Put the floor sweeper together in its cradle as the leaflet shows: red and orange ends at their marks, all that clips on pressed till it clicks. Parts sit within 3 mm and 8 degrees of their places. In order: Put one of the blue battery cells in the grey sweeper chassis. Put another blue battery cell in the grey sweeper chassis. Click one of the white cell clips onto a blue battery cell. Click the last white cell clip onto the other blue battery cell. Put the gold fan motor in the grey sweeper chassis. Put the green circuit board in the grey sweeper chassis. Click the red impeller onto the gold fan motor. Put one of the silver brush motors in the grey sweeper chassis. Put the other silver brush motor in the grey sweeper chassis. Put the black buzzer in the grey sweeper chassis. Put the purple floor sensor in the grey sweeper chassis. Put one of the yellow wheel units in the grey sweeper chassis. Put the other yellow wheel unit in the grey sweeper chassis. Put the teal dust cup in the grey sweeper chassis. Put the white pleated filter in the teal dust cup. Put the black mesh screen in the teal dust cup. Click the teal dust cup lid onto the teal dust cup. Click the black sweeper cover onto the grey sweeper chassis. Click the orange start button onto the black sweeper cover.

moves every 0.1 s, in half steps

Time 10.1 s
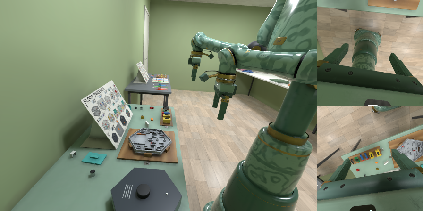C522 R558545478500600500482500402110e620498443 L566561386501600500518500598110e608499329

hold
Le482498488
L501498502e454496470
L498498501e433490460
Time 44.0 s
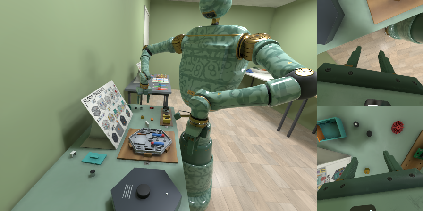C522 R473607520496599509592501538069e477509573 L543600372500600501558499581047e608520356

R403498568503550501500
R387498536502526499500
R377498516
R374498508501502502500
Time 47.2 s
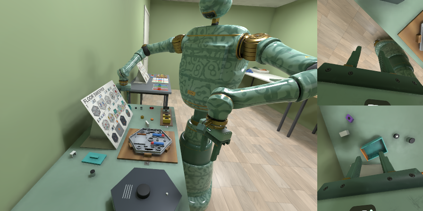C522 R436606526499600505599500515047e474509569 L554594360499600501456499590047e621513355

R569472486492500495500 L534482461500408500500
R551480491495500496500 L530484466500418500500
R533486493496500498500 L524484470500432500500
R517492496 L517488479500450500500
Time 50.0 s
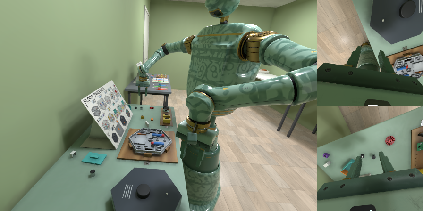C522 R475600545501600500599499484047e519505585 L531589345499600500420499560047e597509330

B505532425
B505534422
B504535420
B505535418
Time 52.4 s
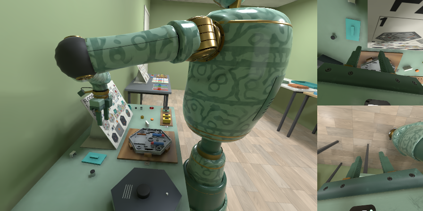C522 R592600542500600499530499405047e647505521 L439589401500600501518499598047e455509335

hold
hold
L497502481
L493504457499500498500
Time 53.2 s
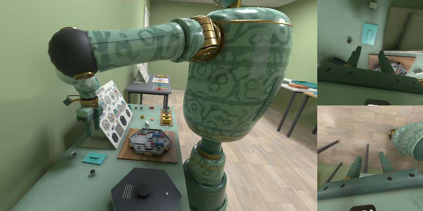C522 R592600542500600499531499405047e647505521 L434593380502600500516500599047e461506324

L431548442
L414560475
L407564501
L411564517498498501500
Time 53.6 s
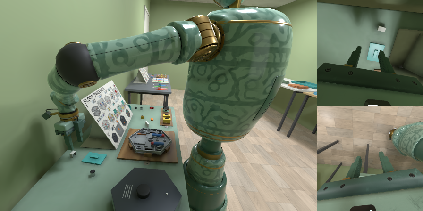C522 R592600542501600499531499405047e647505521 L415606375504600499516500599047e458512331

L431560530
L454554539
L475538538
L490524533
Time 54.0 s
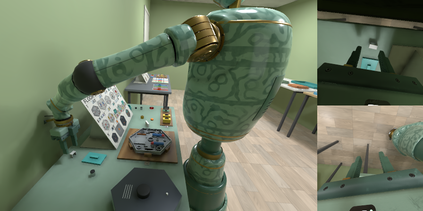C522 R592601542501600499531499405047e647505521 L406616382503600499515501599047e456523348

L496512519
L500504507
hold
hold
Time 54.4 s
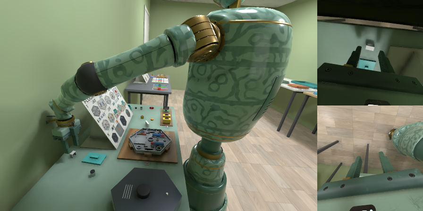C522 R592600542500600499531499405047e647505521 L406618384503600499515501599047e456524351

hold
hold
L498500501
hold
L499498503
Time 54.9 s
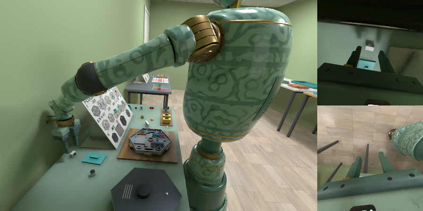C522 R592600542500600499531499405047e647505521 L406618384502600499515501599047e456524351

hold
hold
hold
L502518496503502501500
L503536493504504502500
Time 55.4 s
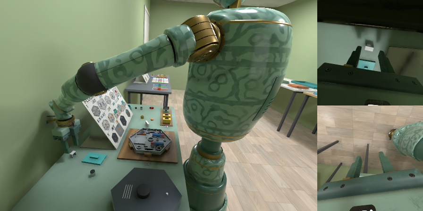C522 R592600542500600499531499405047e647505521 L406618384502600499515501599047e456525352

L504540495502502503500
L502530499
L500516500
hold
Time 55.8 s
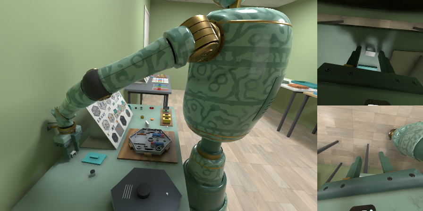C522 R592601542500600499531499405047e647505521 L406626384501600500517500599047e457529355

hold
hold
L500498500
L499496503499498503500
hold
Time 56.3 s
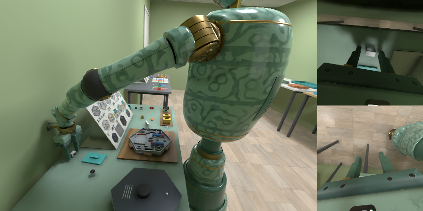C522 R592601542500600499531499405047e647505521 L406625384500600500516500599047e457529354

hold
hold
hold
L501500497500500500460
L502500499500500500460
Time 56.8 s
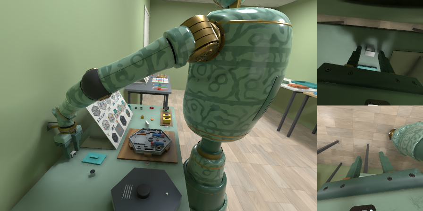C522 R592601542500600499531499405047e647505521 L406625384500600500516500599032e457529354

L500498500500500500468
hold
L500500500
hold
L502496499
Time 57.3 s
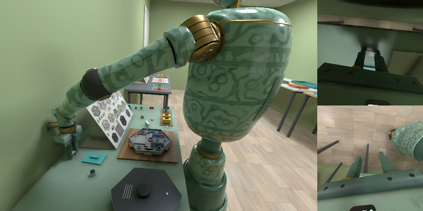C522 R592601542500600499531499405047e647505521 L406625384500600500516500599024e457529354

L502478496e492478481
L508458490e491462461
L530450473500502500500e496452428
L556452454
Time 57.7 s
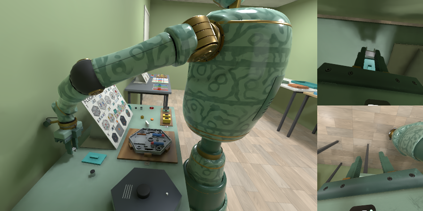C522 R592601542500600499531499405047e647505521 L410617380499600499517501599024e456522345

L586460453502508499500
L611464466502514499500
L623470487499520498500
L624474507499526498500
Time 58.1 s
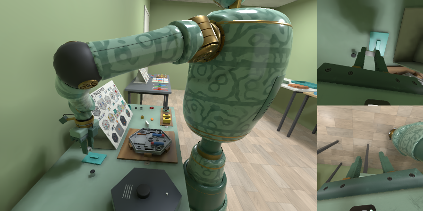C522 R592600542500600499531499405047e647505521 L434609375498600500528501596024e461511325

L615480537499532498500
L601486568501538497500
L583492594499542498500
L569496610500542500500e473538572
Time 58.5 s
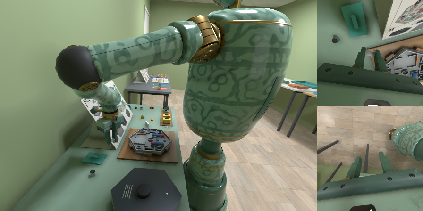C522 R592600542501600499531499405047e647505521 L454607391499600500554501584024e460513327

L561498615500542500500e471536588
L555498614500542500500
L555498617500542500500
L555498617502540499500
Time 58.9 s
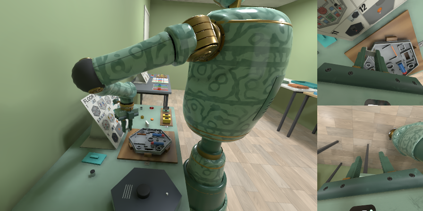C522 R592600542501600499531499405047e647505521 L466607416500600500577500563024e455521348

L555498617502542499500
L554498615500542500500
L554500615501542502500
L553498614501540502500
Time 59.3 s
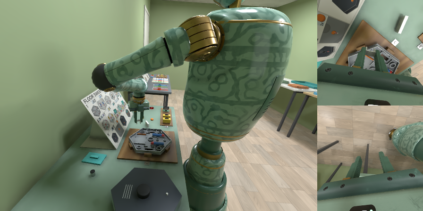C522 R592601542501600499531499405047e647505521 L478607441500600500593500536024e456528373

L547498601500536500500
L540498584502530499500
L529498560503522501500
L519498540503514501500
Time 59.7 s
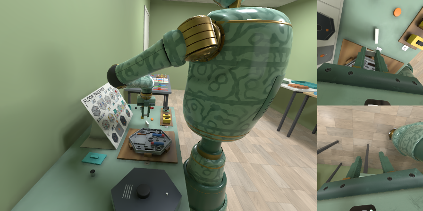C522 R592601542501600499531499405047e647505521 L485607457500600500598500517024e463530391

L508500519
L503500505500502500500
hold
hold
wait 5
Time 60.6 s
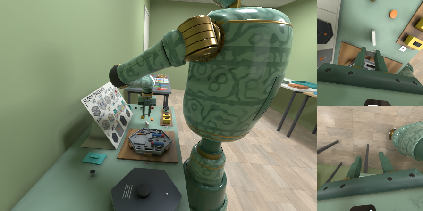C522 R592601542500600499531499405047e647505521 L486607459500600501599500514024e464530394

B500499501
L499500498 B500497506
B500494514
B500491521
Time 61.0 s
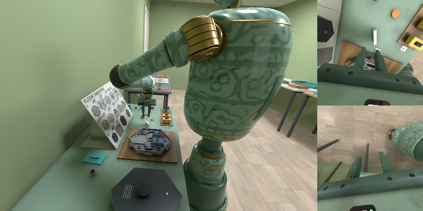C522 R589600544500600499533499406047e646505524 L486607458500600501599500517024e465530392

B501488528
L502498499 B501485535
B501482543
B501479549
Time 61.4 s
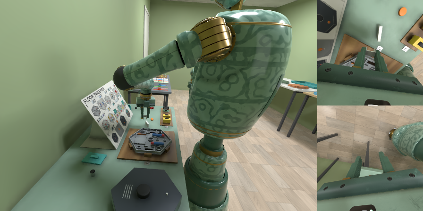C522 R577600550501600499544499410047e637505535 L484607453500600501596500528024e470530386

B502476555
B502474560
B502472565
L500500500 B503470570
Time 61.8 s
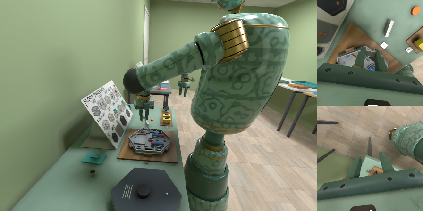C522 R556600558501600499560499420047e618505553 L483607445500600501589500546024e482530377

B503468573
B503467576
B503466580
B503464583
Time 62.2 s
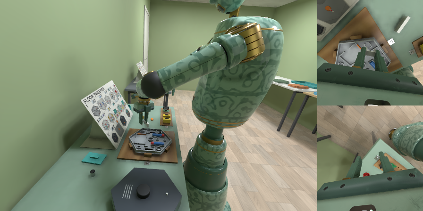C522 R529601561501600499577499436047e591505572 L484607435500600500576500565024e498530368

B504464582
B504464584
B504464584
B503464584
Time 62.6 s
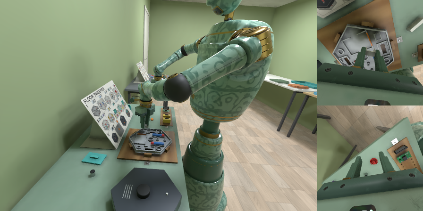C522 R499600558501600500590499457047e557505584 L488607424500600500557500582024e518530364

B503464582
B503465581
B504466578
B503468575
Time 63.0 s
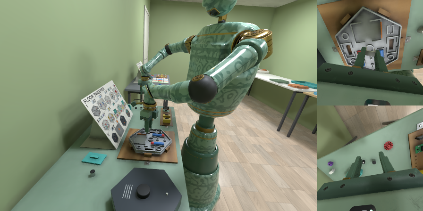C522 R473601548501600500598499480047e522505587 L494607416499600500536500593024e538530364

B503470570
B502471566
B502473561
B502476556
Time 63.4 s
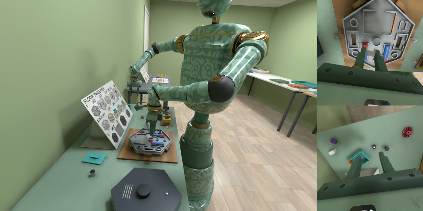C522 R453601536501600500600499500047e493505583 L500607410499600500517500599024e553530368

B502479550
B501481544
B501484537
B501487530
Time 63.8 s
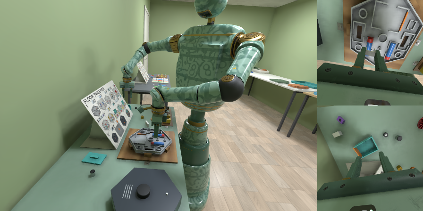C522 R442601526501600500599499512047e474505577 L504607407499600500504500600024e564530372

B500490523
B500493516
B500496509
hold
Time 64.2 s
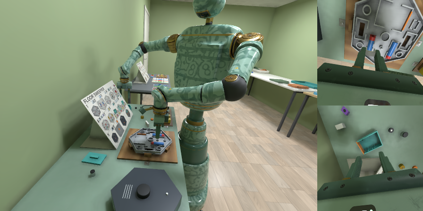C522 R439601522501600500599499517047e468505574 L506607406500600500500500600024e567530374

hold
hold
L506526501501502497500
L508550502501502494500
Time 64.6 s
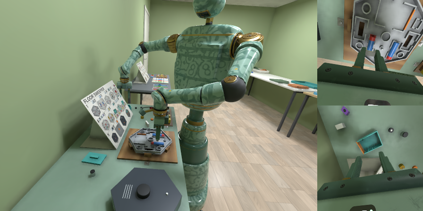C522 R439600522501600500599499517047e468505574 L507611406501600500501500600024e567531375

L506548501
L503534501
L501518502
L498506501
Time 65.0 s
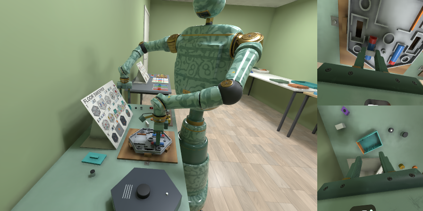C522 R439600522501600500599499517047e468505574 L507617406502600501501499600024e567535378

hold
L497500499
L500506500
L503514501
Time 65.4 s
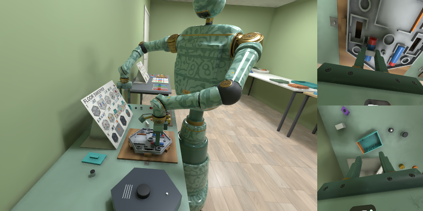C522 R439600522501600500599499516047e468505574 L507619406502600501501499600024e566536378

hold
L502504499
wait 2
L502508499
L502512499
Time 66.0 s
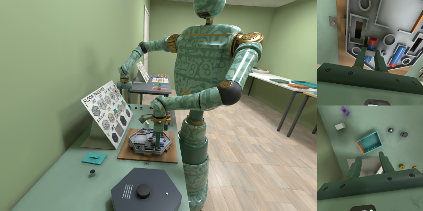C522 R439600522501600500599499517047e468505574 L507619406502600501501499600024e567536379

L502516499
L502518499
hold
hold
L503508501
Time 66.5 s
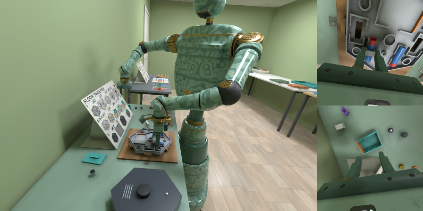C522 R439600522501600500599499517047e468505574 L507619406502600500501500600024e567537379

L503500501
L503496501
L502492499
hold
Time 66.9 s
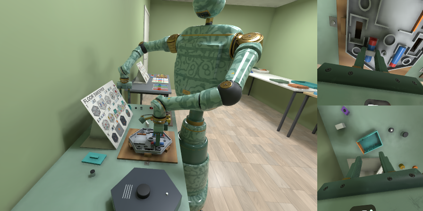C522 R439601522501600500599499516047e468505574 L507619406502600500501499600024e567536378

hold
hold
L501502502
L501504502
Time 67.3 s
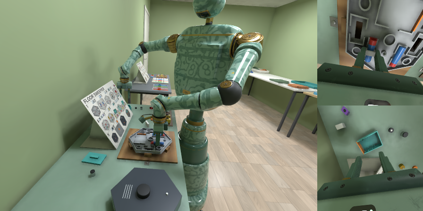C522 R439600522501600500599499516047e468505574 L507619406502600500501500600024e567536379

L501504502
hold
L502500499
L502500499501502497500
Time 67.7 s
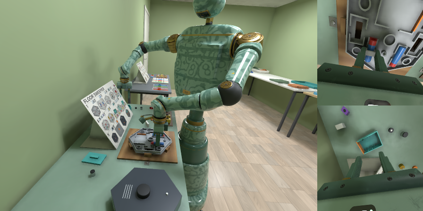C522 R439601522501600500599499516047e468505574 L507619406501600501501499600024e567537379

hold
hold
R489506509 L501500502501500497510
R475516521500498500500 L501498502501500497505
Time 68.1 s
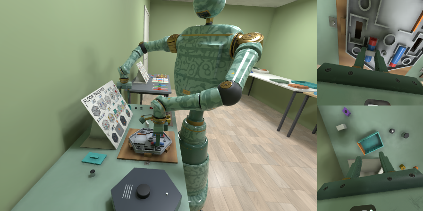C522 R437602523501600500599499517047e468505574 L507619406502600501502499600030e567537379

R459526532 L503482501
R448534541500496500500 L506466494
R440540547501496502500 L521458477500496500500
R435542550501496502500 L539454460500492500500
